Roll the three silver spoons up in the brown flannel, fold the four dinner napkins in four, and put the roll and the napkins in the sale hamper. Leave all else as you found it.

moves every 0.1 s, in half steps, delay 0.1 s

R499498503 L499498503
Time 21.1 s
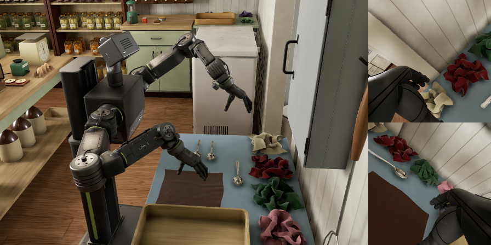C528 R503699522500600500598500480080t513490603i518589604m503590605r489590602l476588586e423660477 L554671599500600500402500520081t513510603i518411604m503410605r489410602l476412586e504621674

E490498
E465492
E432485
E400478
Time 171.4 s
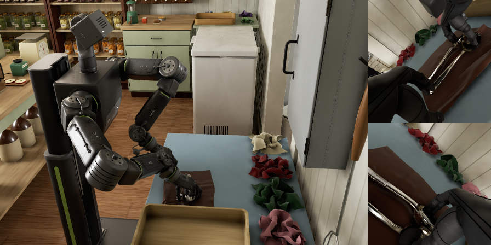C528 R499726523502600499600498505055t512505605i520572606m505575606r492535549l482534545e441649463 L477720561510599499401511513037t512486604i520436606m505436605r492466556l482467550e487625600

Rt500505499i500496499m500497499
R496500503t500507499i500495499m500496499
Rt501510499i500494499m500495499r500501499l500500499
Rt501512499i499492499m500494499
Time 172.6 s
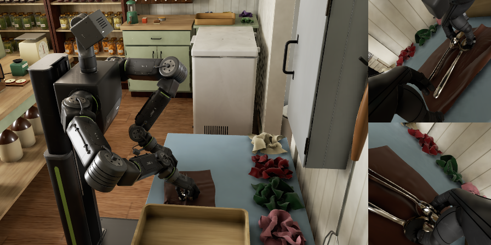C528 R498726523504600499600496505030t513519603i520561605m505563605r492535550l482534545e441649462 L477720561510599499401511513037t512486604i520436606m505436605r492466556l482467550e487625600

R498498502502500502500t500488501i500505500m500504500
R500498502t500492500i500502500m500502500r500500502l500500501
R500496500501500504500t500490499i500505500m500505500l500500501
Rt500493499i500502500m500503500l500500501
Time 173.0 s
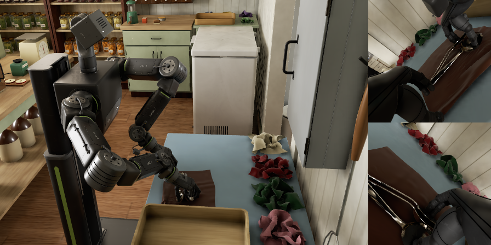C528 R498726523503600500600497505050t512506605i520568606m505569605r492534554l482533548e441649462 L477720561510599499401511513037t512486604i520436606m505436605r492466556l482467550e487625600

R500494502t500492499i500507500m500506500r500500501l500500502
R498494502501500504500t500499500i500506500m500505500
R498492502t500502501
R498488502501500504500
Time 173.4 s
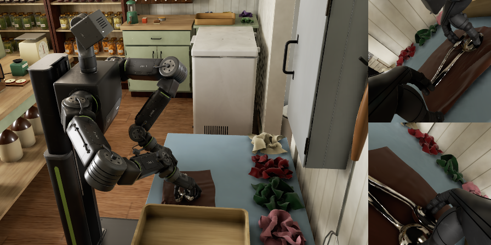C528 R498725523501600501600499505064t512499604i520576606m505575605r492534555l482533550e441648462 L477720561510599499401511513037t512486604i520436606m505436605r492466556l482467550e487625600

R498482502m500501500
R498474502501500504500
R498470502499500504500
R498468502499500504500
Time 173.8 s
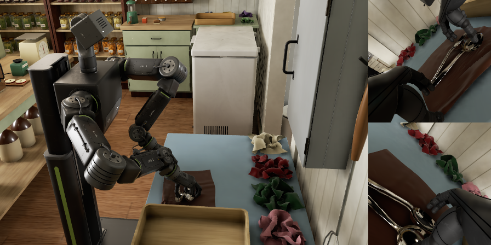C528 R498722523499600501600501505062t512502605i520577606m505576605r492534555l482533550e441647462 L477720561510599499401511513037t512486604i520436606m505436605r492466556l482467550e487625600

R498472502
R498476502t500498500i500501500
R498482502500500502500t500501500
R496490501t501505500i500498500m500497500l500500499
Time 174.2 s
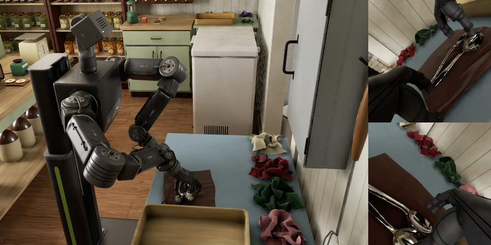C528 R498718523498600500600502505063t512501605i520577606m505576605r492534555l482533550e440645461 L477720561510599499401511513037t512486604i520436606m505436605r492466556l482467550e487625600

R496494501t500501500i500498500l500499500
R494498501t500503500i500496500m500495500
R492500503500502500500t500503500i500496500m500495500
R492500503i500496500m500495500
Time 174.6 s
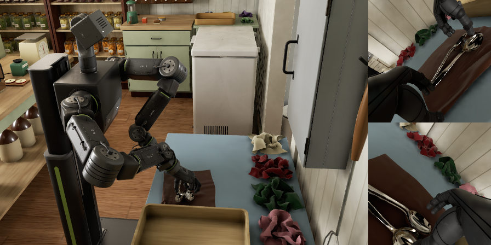C528 R497718523497600501600503505057t513504605i520574606m505573605r492534555l482532550e440644461 L477720561510599499401511513037t512486604i520436606m505436605r492466556l482467550e487625600

R490500503t500507500i500496500m500495500l500501500
R490500501t500503500i500496500m500495500
R490500501t500507500i500496500m500495500
R490502501500502500500t500503500i500496500m500496500
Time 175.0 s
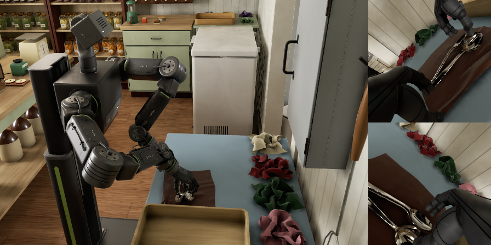C528 R496718523497600501600503504046t513509605i520569606m505566605r492534555l482533550e439644461 L477720561510599499401511513037t512486604i520436606m505436605r492466556l482467550e487625600

Rt500504500i500495500m500495500
R492500503t500503500i500495500
Rt500504500i500495500
Rt500505500
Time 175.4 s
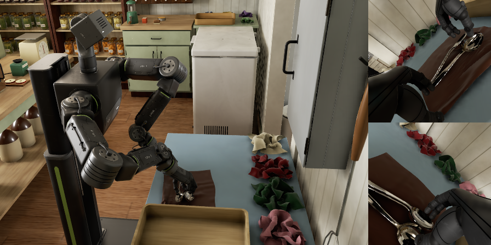C528 R495718523497600501600503503036t513514605i520564606m505561605r492534555l482533550e439645461 L477720561510599499401511513037t512486604i520436606m505436605r492466556l482467550e487625600

Rt500506499i500497499m500497499
Rt500502500i500499500m500500499
Rm500501500
Rt500499500
hold
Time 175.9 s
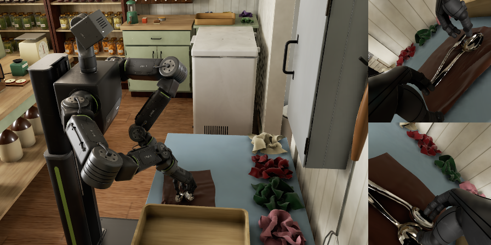C528 R495718523497600501600503503030t513518605i520561606m505561605r492534555l482533550e439645461 L477720561510599499401511513037t512486604i520436606m505436605r492466556l482467550e487625600

Rt500497500i500503500m500503500
Rt500499500i500500499m500501500
Rt500495500i500505500m500505500
R500500500498500498500t500499500i500502500m500501500
Rt500495500i500506500m500505500
R500500502498502498500t500498500i500502500m500502500
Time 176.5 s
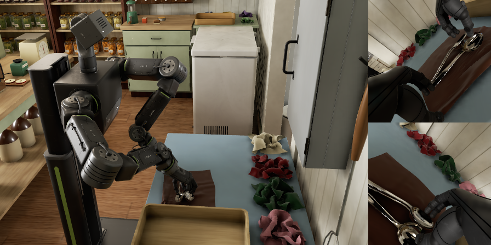C528 R495718523497600500600503503037t513515605i520564605m505565605r492534555l482533550e439645461 L477720561510599499401511513037t512486604i520436606m505436605r492466556l482467550e487625600

R498500502t500494500i500505500m500505500
R498500502500502498500t500497500i500503500
R498500502t500495500i500504500m500504500
Rt500495500m500504500
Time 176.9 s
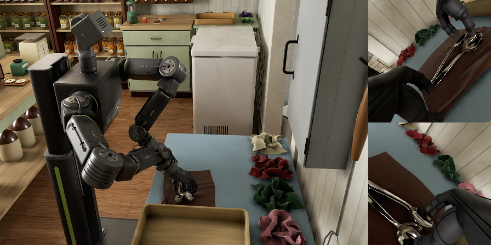C528 R495719523498600500600502502046t512510605i520569605m505569605r492534555l482533550e439645461 L477720561510599499401511513037t512486604i520436606m505436605r492466556l482467550e487625600

R498500502500500498500t500495500i500505500m500504500
Rt500494500i500505500m500505500
R498502502i500505500m500505500
R500502502500502498500t500494500i500506500m500504500
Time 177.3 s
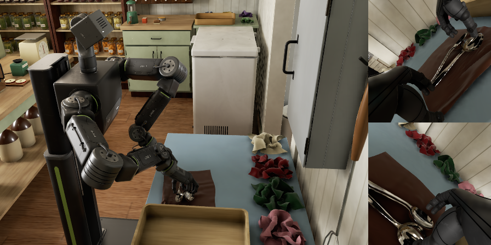C528 R495719523499600500600501502058t512504605i520574605m505575605r492534555l482533550e439646461 L477720561510599499401511513037t512486604i520436606m505436605r492466556l482467550e487625600

Rt500495500i500505500m500505500
R500502502t500493500i500507500
R498502502m500506500
R498502502500500498500t500492499i500505500m500509500
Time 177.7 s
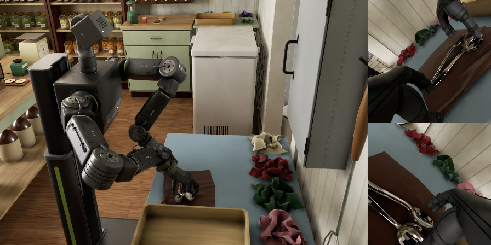C528 R496719523499600500600501501072t512497605i520582605m505580605r492534555l482533550e439646461 L477720561510599499401511513037t512486604i520436606m505436605r492466556l482467550e487625600

R498504502i500505499
R498506502
R498508502
R498512502e506502503
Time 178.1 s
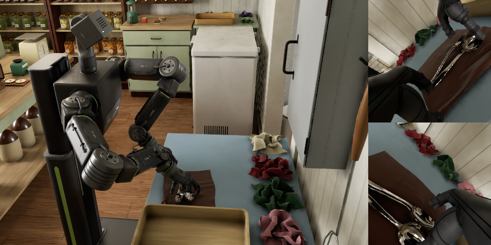C528 R496720523500600500600500501080t512491604i520588605m505588605r492534555l482533550e439647461 L477720561510599499401511513037t512486604i520436606m505436605r492466556l482467550e487625600

R498516502e509502505
R498518502500500498500
R498520500
R496520501
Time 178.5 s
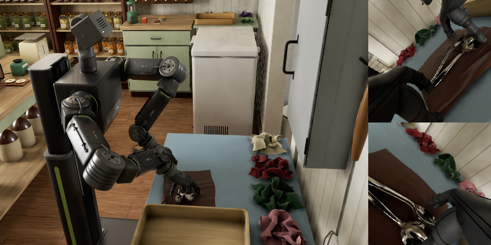C528 R496723523500600500600500501080t512490603i520588604m505588605r492534555l482533550e440647462 L477720561510599499401511513037t512486604i520436606m505436605r492466556l482467550e487625600

R498518500
R498514502
R498510502
hold
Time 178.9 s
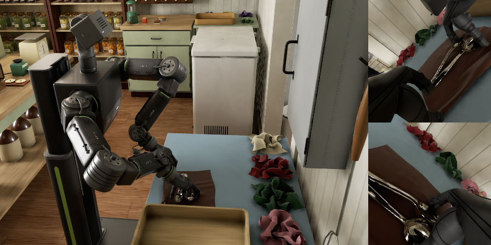C528 R495726523501600500600499501080t512490603i520588604m505588605r492534555l482533550e440649462 L477720561510599499401511513037t512486604i520436606m505436605r492466556l482467550e487625600

hold
hold
Rt500502501i500499501m500498500
Ri500498501
R500498502t500504501i500496501m500498500
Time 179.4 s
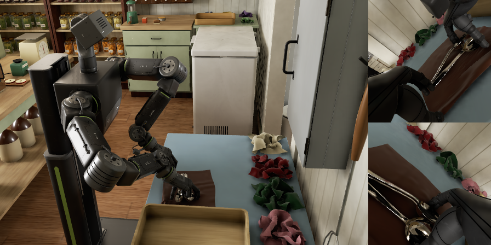C528 R495726523501600500600499501080t512490603i520588605m505588605r492534555l482533550e440649462 L477720561510599499401511513037t512486604i520436606m505436605r492466556l482467550e487625600

R502498502t501505501i500498500
Rt501509502i500497501m500497500r500500499l500500498
R502498502t500502500i500498500m500496500r500500501l501500500
R502498502t500503500m500498500r499500500
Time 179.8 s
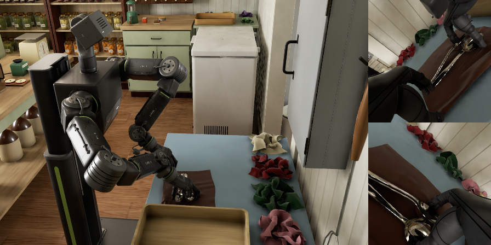C528 R496726523501600500600499501076t513496605i520585605m505586605r492534555l482533550e441649462 L477720561510599499401511513037t512486604i520436606m505436605r492466556l482467550e487625600

R502498502t500506501i500496501m500497501r500500499l500500499
R504500503t500508501i500497500m500497500r500500497l500500498
Rt500509501i500495500m500495500
Rt500504500i500498500m500498500r500500498l501500498
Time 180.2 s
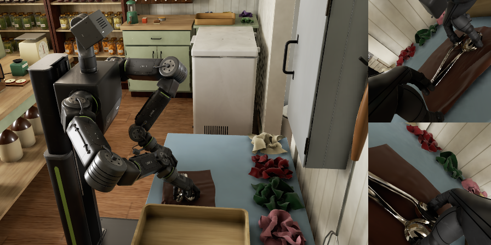C528 R496726523501600500600499501066t513502606i520581606m505582606r492534554l482533549e441649462 L477720561510599499401511513037t512486604i520436606m505436605r492466556l482467550e487625600

R502498502500500498500t500505500i500498500m500497500r500500498l501500498
R502498502t500503500m500499500r500500498
R504498501t501506500i500496500m500497500r500500498l500500498
Rt500502500i500498500m500499500r500500498l500500498
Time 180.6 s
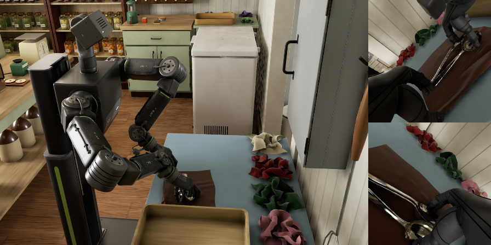C528 R497726523501600500600499501059t512506606i520578606m505578605r492534551l483533546e441649463 L477720561510599499401511513037t512486604i520436606m505436605r492466556l482467550e487625600

R502500502t500505500i500497500m500497500r500500498
R502500502t500501500i500499500m500499500r500501498l500501498
R502500502t500504500i500498500m500498500
R504500501t500501500i499500500m500501500
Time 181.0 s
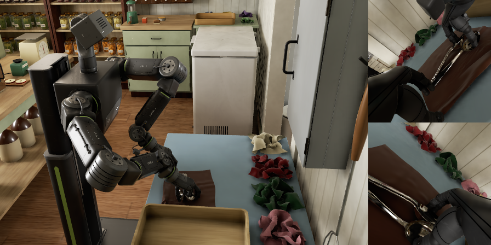C528 R497726523501600500600499501055t512508606i520575606m505576606r492534549l482533544e441649463 L477720561510599499401511513037t512486604i520436606m505436605r492466556l482467550e487625600

Rt501504500i500499500m500499500r499501499l500501499
R504498501t501505500i500498500
Rt501507499i500496500m500497500
Rr500501499
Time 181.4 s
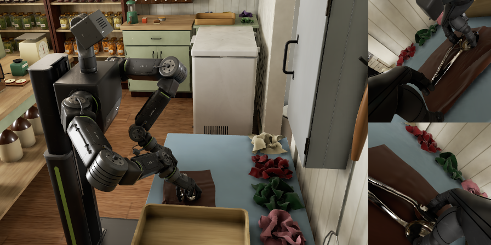C528 R498726523501600500600499501053t512509606i520575606m505575606r491535548l482535543e442649463 L477720561510599499401511513037t512486604i520436606m505436605r492466556l482467550e487625600

Rt501507498i500495499m500496499
Rt500508498i500493499m500493499
Ri500493499m500492499
Ri500494500m500493500r500500501l500500501
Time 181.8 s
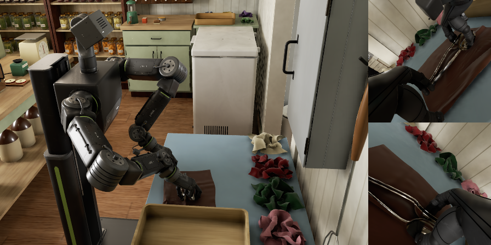C528 R498726523502600500600498501041t513517604i520569605m505571605r492536547l482535543e442649463 L477720561510599499401511513037t512486604i520436606m505436605r492466556l482467550e487625600

Rt500492501i501500500m500498501r500498506l501498505
Rt500490501i500502500
Rt500490501r500499504l500499504
Rt500497500m500501500r500500502
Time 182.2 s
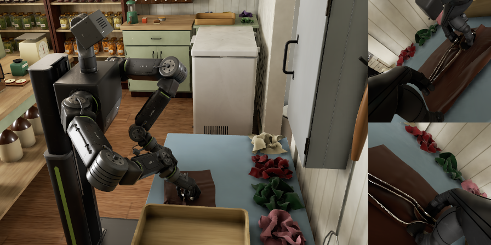C528 R499726523502600500600498501040t513514604i520566605m505566605r492534551l482533546e442649463 L477720561510599499401511513037t512486604i520436606m505436605r492466556l482467550e487625600

Rt500498500i500503500m500503500r500500502l500500501
Rt499500500i500502500m500502500l500500501
R496498503t500497500i500504500m500504500r500500502l500500501
Rt500499500i500501500m500501500l500500501
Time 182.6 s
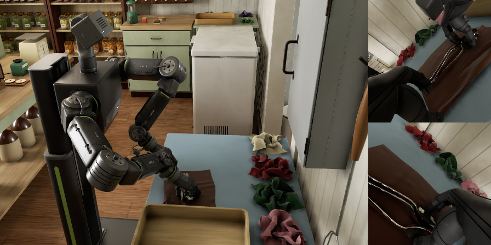C528 R498726523502600500600498501046t513510604i520568605m505568606r492534554l482533548e442649463 L477720561510599499401511513037t512486604i520436606m505436605r492466556l482467550e487625600

R496498501t500496500i500505500m500505500
R496498501498500502500t500499500i500501500m500501500
R496496501t500495500i500506500m500506500l501500501
Rt500499500i500501500m500501500
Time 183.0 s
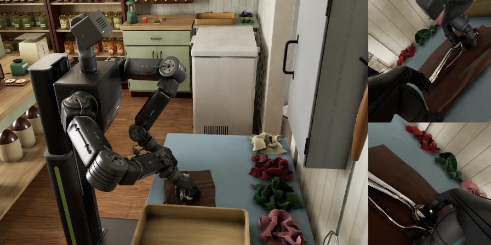C528 R498726523501600500600499501053t512507605i520572605m505572606r492534555l482533549e442649463 L477720561510599499401511513037t512486604i520436606m505436605r492466556l482467550e487625600

R496494503t500494500i500506500m500506500
R496494503t500498500i500501500m500501500
R496492503t500495500i500504500m500505500
R496488503t500498500i500502500m500502500
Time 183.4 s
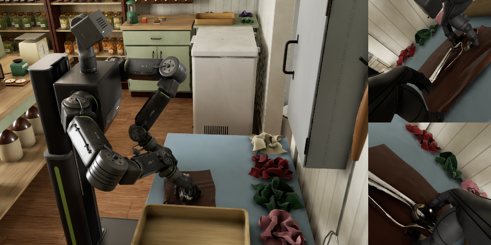C528 R498725523501600499600499501061t512503605i520577605m505576606r492534555l483533550e442649463 L477720561510599499401511513037t512486604i520436606m505436605r492466556l482467550e487625600

R496482503t500497500i500503500m500503500
R497476504t500498500i500502500
R497472504
R497470504t500499500i500501500m500502500
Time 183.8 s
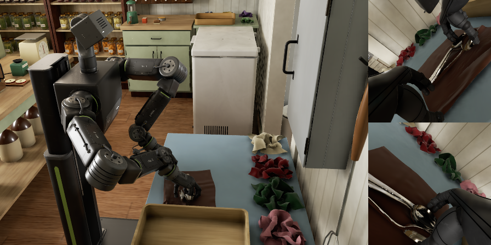C528 R497723523501600499600499501067t512499605i520579605m505579606r492534555l483533550e441648462 L477720561510599499401511513037t512486604i520436606m505436605r492466556l482467550e487625600

R497472504i500501500
R497478504m500501500
R497486510
R496492517i500499500m500499500
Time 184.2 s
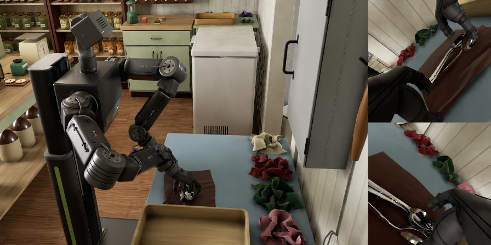C528 R497719524501600499600499501069t512498605i520580605m505581606r492534555l483533550e441646462 L477720561510599499401511513037t512486604i520436606m505436605r492466556l482467550e487625600

R495496527t500504501i500498501e522498511
R493498535t500501500i500499500
R494500543t500502500i500499500
R494500547t500498499i500501499
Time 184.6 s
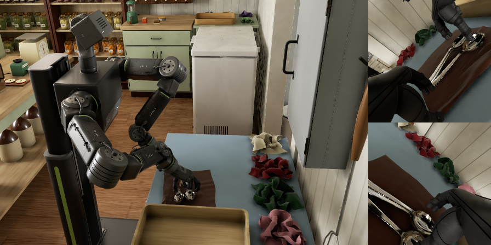C528 R497719527501600499600499501066t512500605i520579606m505580606r492534555l483533550e443646463 L477720561510599499401511513037t512486604i520436606m505436605r492466556l482467550e487625600

R494500545t500501500i499500500m500499500
R495500539t500507500i500497500m500496499r500500499l500500499
R495500527t501500500i500499500m500499500r500499500l500499500
R496500517t500498500
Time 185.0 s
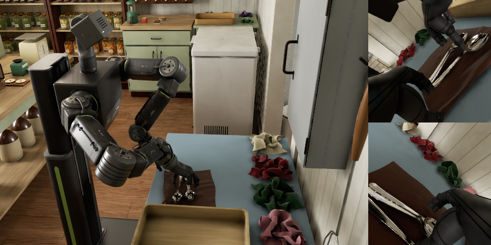C528 R496719533501600499600499501064t512502605i519579605m505579605r492534555l482533550e448648466 L477720561510599499401511513037t512486604i520436606m505436605r492466556l482467550e487625600

Rt500496500m500501500r500500501l500500501
hold
hold
R500500498500500502500t500501500i500498500m500498500
R503500496500498502500t500502500l500500499
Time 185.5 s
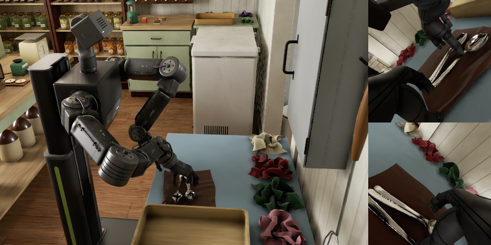C528 R496719535501600499600499501066t513500605i520578605m505578605r492534556l482533550e449649468 L477720561510599499401511513037t512486604i520436606m505436605r492466556l482467550e487625600

R507500491501498504500t500507501i500496501m500496500r500500498l500500498
R510500487501498504500t500503500i500495500m500496500r500500499l500500499
R512500482501498504500t500503500m500496500
R514502480501496506500t500501499m500495500r500500501l500500501
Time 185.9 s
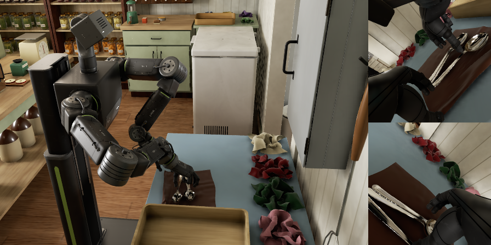C528 R497719534499600500600501502058t513504605i520574606m505575605r492534555l482533549e448648467 L477720561510599499401511513037t512486604i520436606m505436605r492466556l482467550e487625600

R516502480501496506500t500502500i500497500
R515502478501496506500t500503500i500496500m500495500
R515502478499496506500t500504500i500496500
R517502478499496506500i500495500m500496500
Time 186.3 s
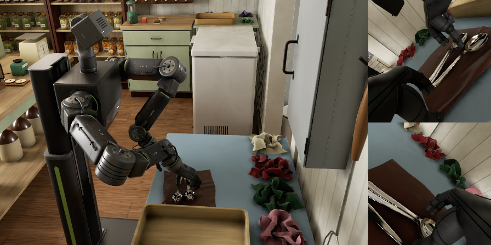C528 R499720531496600500600504504051t513506605i520570605m505570605r492534556l482533550e447647466 L477720561510599499401511513037t512486604i520436606m505436605r492466556l482467550e487625600

R515502478499496506500t500504500m500497500
R515502478501496506500t500504500i500495500m500496500
R514500482501496506500t500504500i500497500e499482496
R512500484t500504500i500496500m500495500
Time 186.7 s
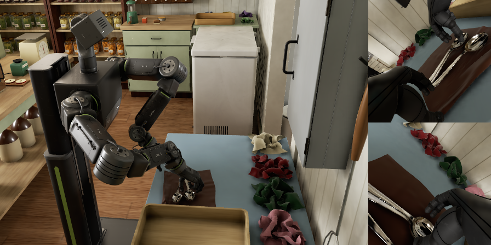C528 R501720527492600500600508506042t513511605i520565605m505565605r492534556l482533550e446645465 L477720561510599499401511513037t512486604i520436606m505436605r492466556l482467550e487625600

R509500489499496504500t500505500
R507500491
Ri500499500
R502498498t500507499i500496499m500497499r500500499l500500499
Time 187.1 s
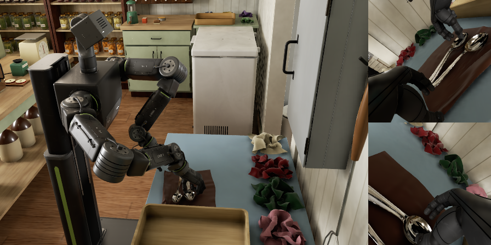C528 R503721524490599499599510508032t513516605i520561605m505561605r492534556l482533550e446643465 L477720561510599499401511513037t512486604i520436606m505436605r492466556l482467550e487625600

Rt500502500i501500500m500501500r499500500l501500500
Ri500501500m500501500r499500500
Rr500500501
Rr501500500
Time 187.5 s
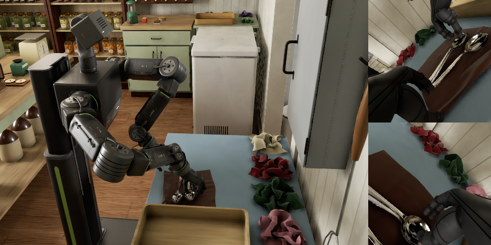C528 R504721524490599499599510508029t513519605i520560605m505561605r491534555l482533550e446643465 L477720561510599499401511513037t512486604i520436606m505436605r492466556l482467550e487625600

hold
R498502502
R498506502
R498508500
R498512500
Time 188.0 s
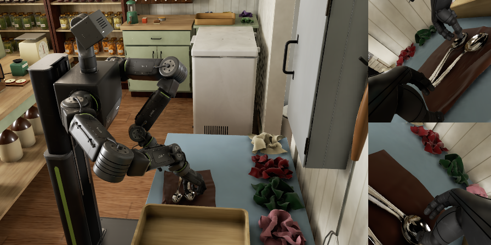C528 R504721524490599499599510508030t513519605i520561605m505561605r492534556l483533550e446643465 L477720561510599499401511513037t512486604i520436606m505436605r492466556l482467550e487625600

R498514500
R498514502
R498514502
R496514503
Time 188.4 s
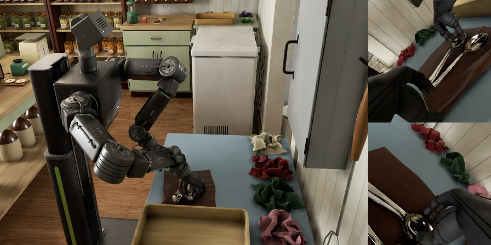C528 R504723524490599499599510508030t513519605i520561605m505561605r492534556l483533550e447644465 L477720561510599499401511513037t512486604i520436606m505436605r492466556l482467550e487625600

R496512503
R496510503
hold
hold
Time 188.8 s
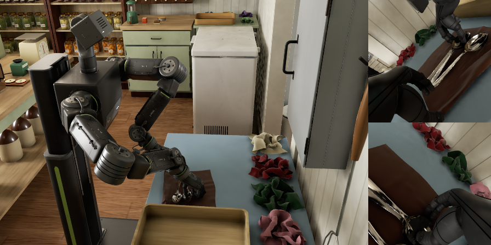C528 R503725524490599499599510508030t513518605i520561605m505561605r492534556l483533550e447645465 L477720561510599499401511513037t512486604i520436606m505436605r492466556l482467550e487625600

hold
R496500501t500501500i500498500m500498500
R494500501500500502500t500505499
R492500499t501509498i500497499m500497499r500500498l500500499
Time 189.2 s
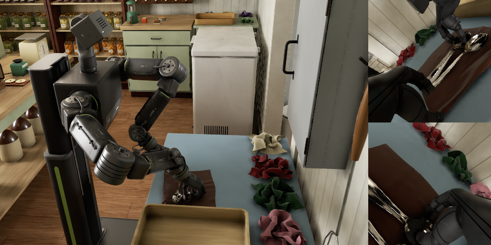C528 R503725524489599499599511508029t513518605i520560605m505560605r492534556l483533550e447646465 L477720561510599499401511513037t512486604i520436606m505436605r492466556l482467550e487625600

R492500499501502504500l500500498
R494500501501502504500t501506499i500498500m500498499r500500497l500500498
R496500501499500506500l500500498
R498500502499500508500t500503500i500499500m500498500
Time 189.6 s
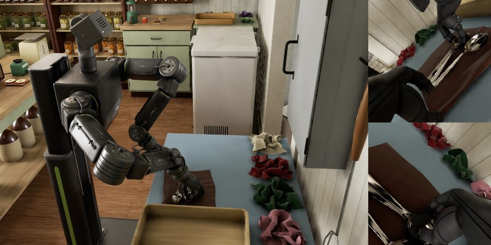C528 R502726524487599500599513507019t513526603i520557605m505557604r492534553l482533548e446645465 L477720561510599499401511513037t512486604i520436606m505436605r492466556l482467550e487625600

R500500502499500510500t500503500i500498500r499501499l500501499
R502500502498500512500m500498500r499501499
R502500502498500516500t500503500i500498500m500498500
R504498503499500520500i500498500m500498500
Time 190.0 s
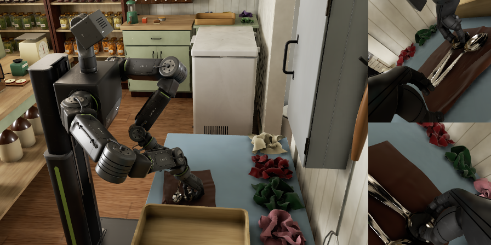C528 R502726523482598499598518507015t513528603i520556605m505555604r491534552l482534547e448645466 L477720561510599499401511513037t512486604i520436606m505436605r492466556l482467550e487625600

R506498503497500525500t500503499i500498500m500498500
R508498503498500529500t500503499i500498500m500498500
R508500503496500531500t500503499i500498500m500498500
R510500503496500533500t500503500e541486533
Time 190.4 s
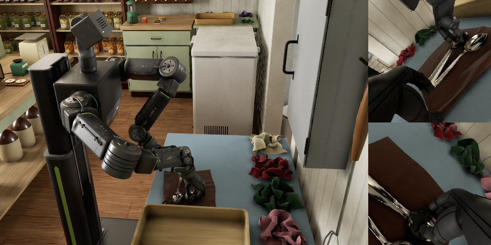C528 R503726524469595498595531507010t513530603i520553605m505553604r491535552l482534547e452643469 L477720561510599499401511513037t512486604i520436606m505436605r492466556l482467550e487625600

R510498503496500533500t500504499i500498499m500498499r500500499l500500499
R508498503497500527500t500505499i500498500m500498500
Rt500506498i500497499m500497499
Rt501507498m500497499r500501499
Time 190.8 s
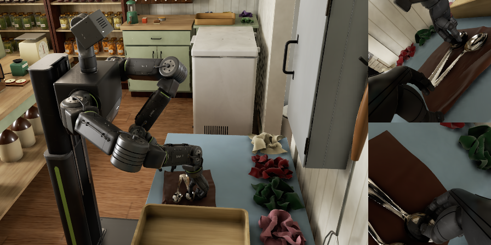C528 R504725524454589496589546507006t513532603i520551604m505551604r491534551l482534546e457641473 L477720561510599499401511513037t512486604i520436606m505436605r492466556l482467550e487625600

Rt501507498i499496499m500497499r500501498l500500499
Rt501508497i499495499m500496499l500501498
Rt501509497m500495499
Rt501510496i499494498m500495498r500500499
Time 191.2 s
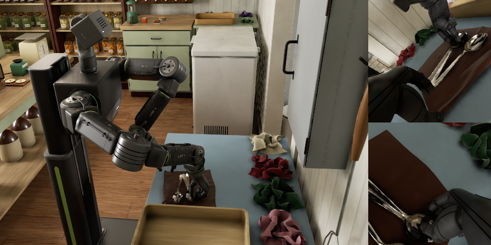C528 R504725524453588496588548506003t513534602i519550605m505550604r491535549l482534545e458641474 L477720561510599499401511513037t512486604i520436606m505436605r492466556l482467550e487625600

Rt501512496i499493498m499494498
Rt501513495i499492497m499493497r500501499
Rt501514494i499492497r500501499l500500499
Ri499491497m500492497r500501499
